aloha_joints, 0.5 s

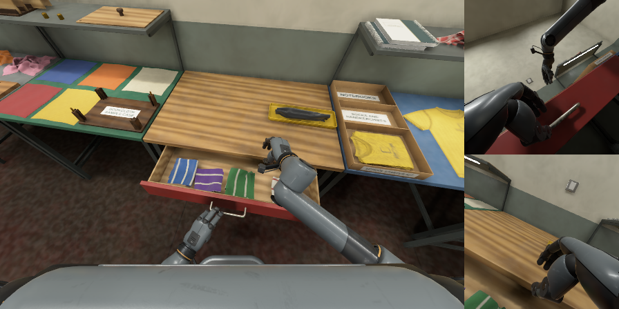R joints -4 38 -39 123 -18 -53 74, 510 -131 861, 34 22 -91, 94 -16 31, 34, tips 16 21 123, 26 72 124, 6 72 124, -13 40 66. L joints -25 37 -56 101 34 44 -29, 310 56 723, 71 -46 -54, -45 29 -84, 26, tips 17 -25 124, 25 -68 125, 6 -68 125, -13 -41 67. Torso joints 662. Base. Head 0 55. Camera 122 0 1406, 57 0 -82, 0 -100 0
[-0.443, 0.642, -0.972, 1.769, 0.593, 0.765, -0.511, 0.28, 0.017, -0.025, 0.124, 0.025, -0.068, 0.125, 0.006, -0.068, 0.125, -0.013, -0.041, 0.067, -0.065, 0.662, -0.683, 2.140, -0.322, -0.933, 1.298, 0.36, 0.016, 0.021, 0.123, 0.026, 0.072, 0.124, 0.006, 0.072, 0.124, -0.013, 0.040, 0.066, 0.662, 0.000, 0.000, 0.000, -0.001, 0.959]

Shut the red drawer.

[-0.410, 0.601, -0.997, 1.690, 0.583, 0.842, -0.500, 0.27, 0.017, -0.025, 0.124, 0.025, -0.068, 0.125, 0.006, -0.068, 0.125, -0.013, -0.041, 0.067, -0.065, 0.662, -0.682, 2.139, -0.322, -0.932, 1.298, 0.36, 0.016, 0.022, 0.123, 0.026, 0.072, 0.124, 0.006, 0.072, 0.124, -0.013, 0.041, 0.066, 0.662, 0.000, 0.000, 0.000, -0.001, 0.959]
